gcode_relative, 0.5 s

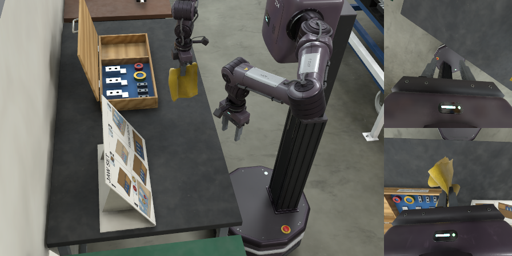R 436 -113 216, 0 0 -100, -12 99 0, 4. L 310 252 212, 0 0 -100, 50 -86 0, 56. Base. Camera 678 1366 1348, -14 -70 -70, -99 15 5

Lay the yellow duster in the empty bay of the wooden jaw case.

T1 G91 G1 X-4.9 Y-8.5 Z8.8 A0.1 B-0.1 C-5.8 S5.6
